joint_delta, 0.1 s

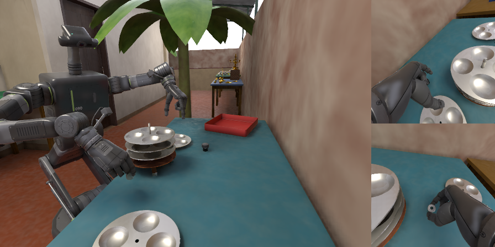R joints 84 44 -72 84 -109 52 -131, 657 -172 73, 0 43 -90, 100 0 -1, 9, tips 15 30 124, 15 62 125, 7 45 63, -10 43 56, -22 42 51. L joints 112 45 -90 101 74 -68 63, 591 151 182, 0 -21 -98, -100 0 0, 56, tips 15 2 124, 15 -95 126, 6 -44 74, -10 -41 66, -21 -39 59. Torso joints 175. Base. Camera 1149 -514 407, -57 76 -30, 81 59 -3

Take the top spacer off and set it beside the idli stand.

R465496491484482459493491t502515496i503483494m500500500r500500500l500500500 L500500500500500500500499t500499500i500500500m500500500r500500500l500501499 B500500500
